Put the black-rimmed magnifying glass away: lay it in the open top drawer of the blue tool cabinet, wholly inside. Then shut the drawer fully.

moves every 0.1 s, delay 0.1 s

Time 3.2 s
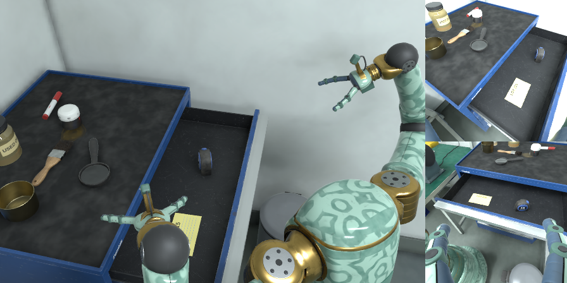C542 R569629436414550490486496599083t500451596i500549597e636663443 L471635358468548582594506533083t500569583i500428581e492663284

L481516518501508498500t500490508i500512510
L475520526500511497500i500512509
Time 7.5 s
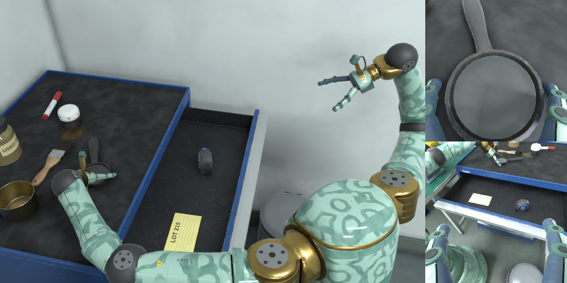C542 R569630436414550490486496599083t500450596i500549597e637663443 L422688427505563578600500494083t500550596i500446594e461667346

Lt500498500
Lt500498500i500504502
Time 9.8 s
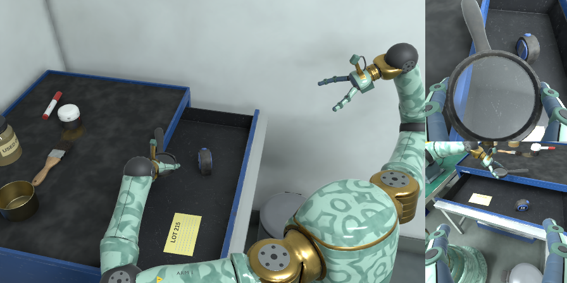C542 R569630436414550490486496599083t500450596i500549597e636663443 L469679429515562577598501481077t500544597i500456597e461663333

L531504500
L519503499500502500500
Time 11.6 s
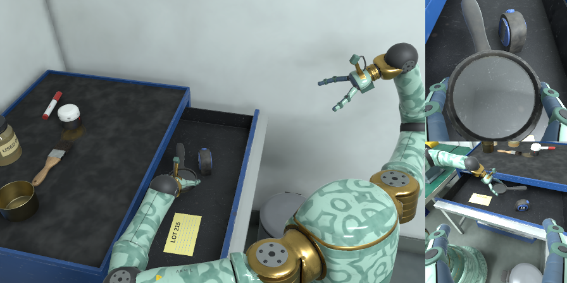C542 R569630436414550490486496599083t500450596i500549597e637663443 L480697429517563576598500478077t500544597i500456597e461668334

L501529499
L501525499
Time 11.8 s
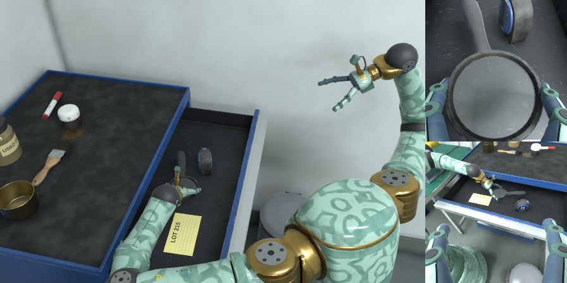C542 R569630436414550490486496599083t500450596i500549597e637663443 L480707429517563576598500478077t500544597i500456597e462671335

L501519499
L501514499
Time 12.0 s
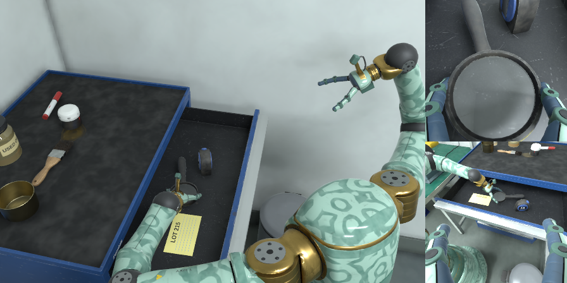C542 R569630436414550490486496599083t500450596i500549597e637663443 L480711429517563576598500478077t500544597i500456597e462672335

L501508499
hold
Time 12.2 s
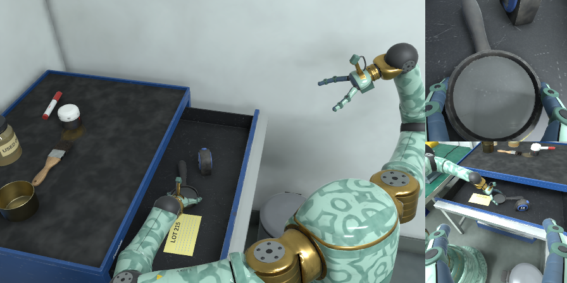C542 R569630436414550490486496599083t500450596i500549597e637663443 L481714429517563576598500478077t500544597i500456597e462674336

hold
hold
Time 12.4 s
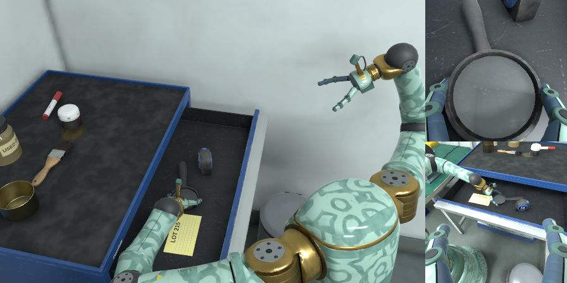C542 R569630436414550490486496599083t500450596i500549597e637663443 L481715429517563576598500478077t500544597i500456597e462674336

R496512502500501498500 Lt500479502i500532501
R491525506499502495500 Lt500499500i500500501
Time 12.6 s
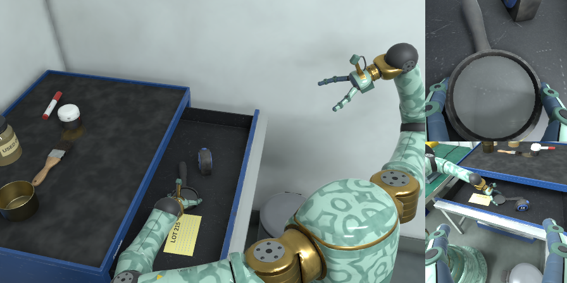C542 R569630436414550490487496599083t500450596i500549597e637663443 L481715429517563576598500478077t500544597i500456597e462674336

R488535509499502493500 Lt500502500i500498501
R487541510499503493500 Lt500504500i500497500
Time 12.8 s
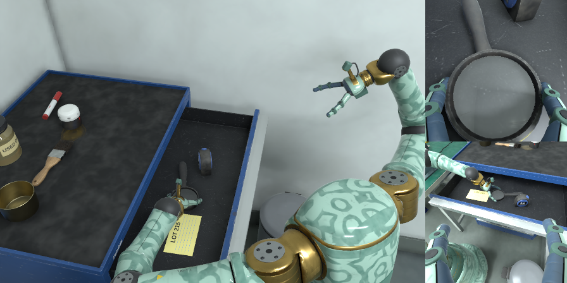C542 R566637438416554491488498599083t500450596i500549597e638665442 L481715429517563576598500478081t500546596i500454597e462674336

R486545511499504494500 Lt500511496i500491496
R485547511500505495500 L501497499t500513494i500488493
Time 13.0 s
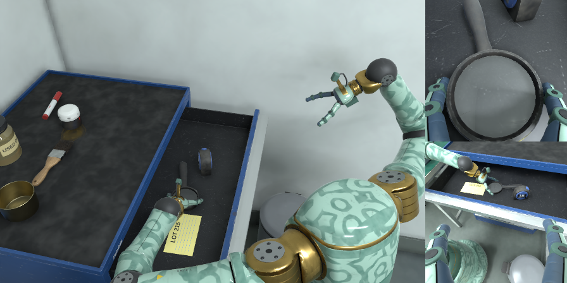C542 R563646440419558493490499600083t500450596i500549597e640667441 L481715429517563576598500478083t500549596i500451597e462674336

R484547512500506496500 L501489499t500509495i500490494
R484547512500506497500 L500479499t500503498i500496498
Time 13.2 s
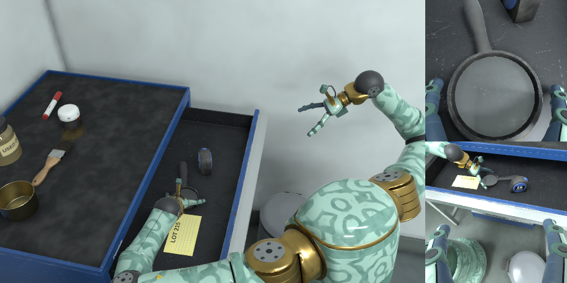C542 R559659444421562497495500600083t500450596i500549597e642672438 L481713429517563576598500478083t500559591i500443592e462673335

R485548511500507498500 L500470499t500499500
R485547511500508499500 L501465499
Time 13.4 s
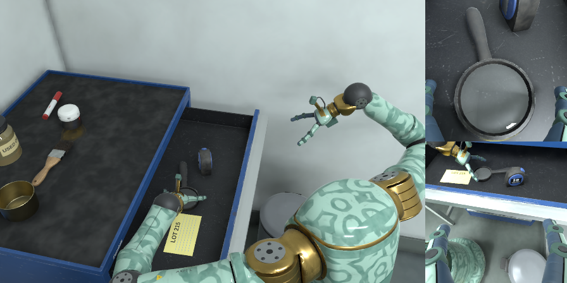C542 R556667446422563499499500600083t500450596i500549597e642673438 L481709429517563576598500478083t500559591i500442591e462672335

R485545511500508500500 L501462499
R486544511500508502500 L501461500i500501500
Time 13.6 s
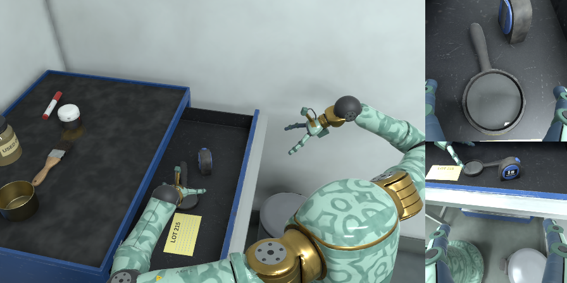C542 R553678448423563504505500600083t500450596i500549597e643676437 L481701429517563576598500478083t500558591i500442592e462670334

R487541509500508503500 L500462500
R489537508501508503500 L501465499e499487503
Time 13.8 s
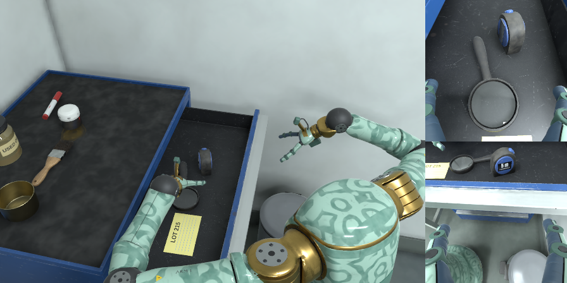C542 R550687451422562508511500599083t500450596i500549597e642680436 L481693429517563576598500478083t500558591i500443592e461668334

R490532508501507503500 L501469499
R492526507501506503500 L501473499
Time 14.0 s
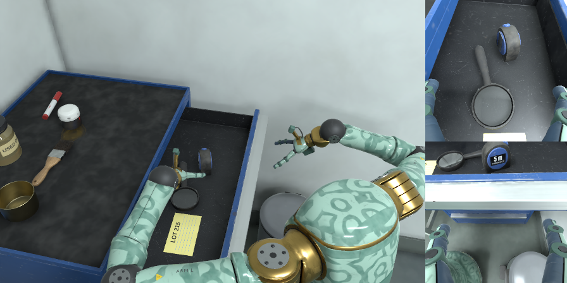C542 R547695453421560513516500599083t500450596i500549597e641685435 L481686429517563576598500478083t500558591i500443592e461665335

R495515503501504502500 L500484499
L500494499
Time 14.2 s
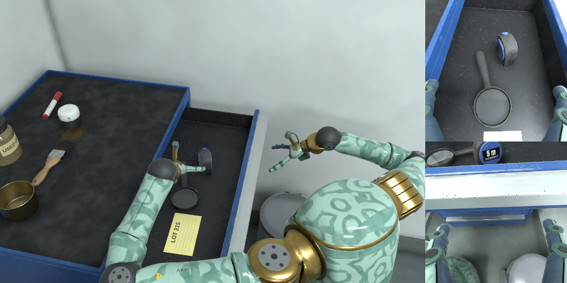C542 R545700454420558517521500598083t500450596i500549597e640690434 L481680429517563576598500478083t500558591i500443592e461663335

hold
hold
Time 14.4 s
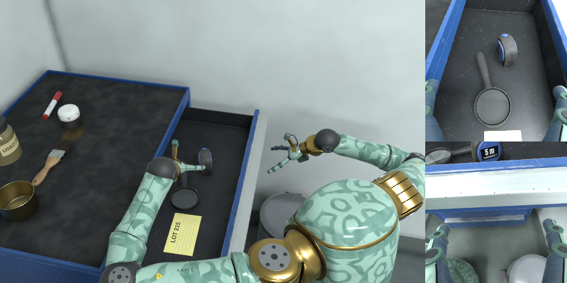C542 R545700454420558517521500598083t500450596i500549597e640690434 L480680429517563576598500478083t500558591i500443592e461663335

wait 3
R501499499
hold
R501499499
hold
hold
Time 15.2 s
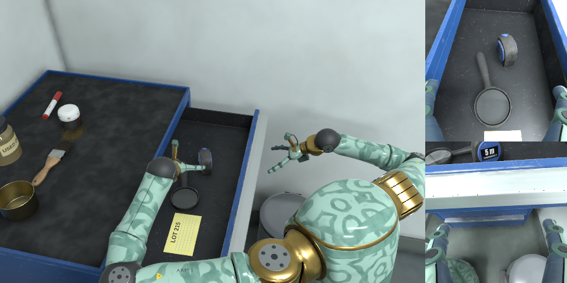C542 R545700454420558517521500598083t500450596i500549597e640690434 L480680429517562576598500478083t500558591i500443592e461663335

R493499501
R484499503
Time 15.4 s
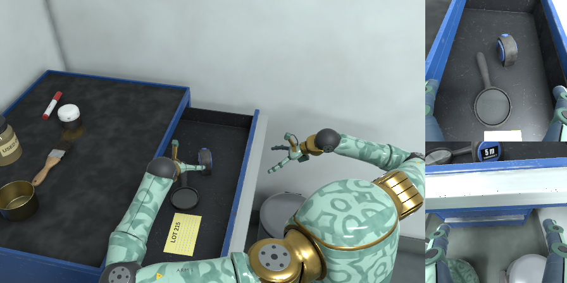C542 R545700454420558517521500598083t500450596i500549597e640690434 L481680429517562576598500478083t500558591i500443592e461663335

R480499504
R480499504
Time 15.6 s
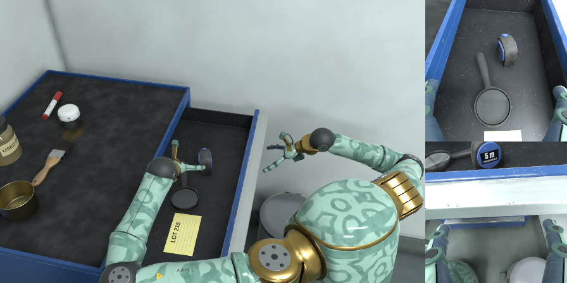C542 R541700455420558517521500598083t500450596i500549597e636693435 L480680429517563576598500478083t500558591i500443592e461663335

R479499504
R475499505500500500500
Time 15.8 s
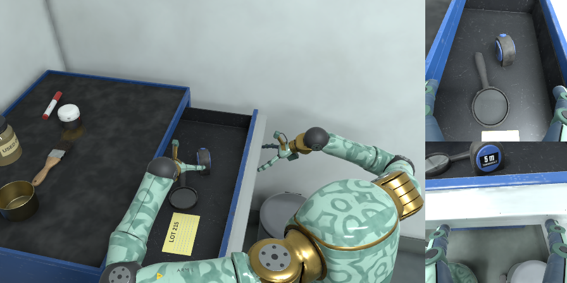C542 R537700456421558517521500598083t500450596i500550596e631695437 L481680429517562576598500478083t500558591i500443592e461663335

R470499506 L500500500
R465499507i500498501
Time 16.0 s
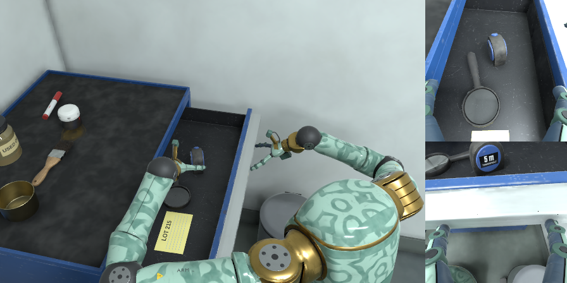C542 R530700458421558517521500598083t500450596i500551596e621698440 L481680429517563576598500478083t500558591i500443592e461663335

R459499509
R455499510
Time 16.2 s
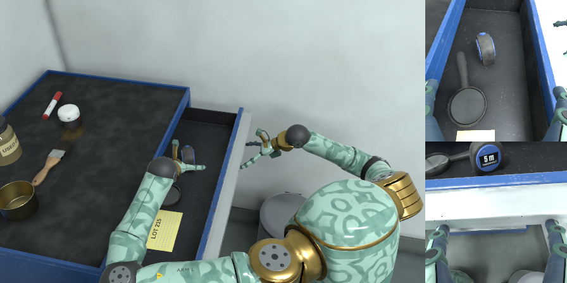C542 R523700459421558517521500598083t500450596i500551596e617699441 L481680429517563576598500478083t500558591i500443592e461663335

R453499510i500497501
R453499510
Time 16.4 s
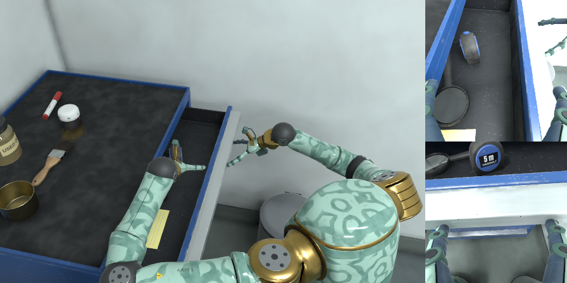C542 R511700462421558517521500598083t500450596i500551596e602700443 L481680429517563576598500478083t500558591i500443592e461663335

R454499509
R456499509i500496502
